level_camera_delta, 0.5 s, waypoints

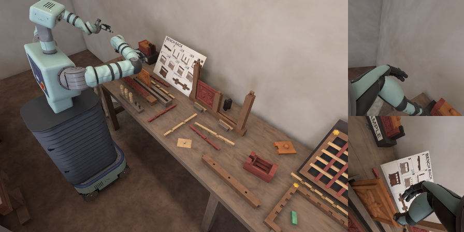R -240 800 1283, 32 88 -35, 74 0 67, 38, tips 13 14 104, 20 64 105, 6 64 105. L -490 700 1593, 78 50 38, 44 0 -90, 70, tips 13 2 104, 20 -80 105, 6 -80 105. Base. Camera 1001, 0 72 69, 100 0 0

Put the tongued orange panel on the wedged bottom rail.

R502500497500500500500t500500500m500500500 L502499498500500500501t500500500i500500500m500499500 B497526500
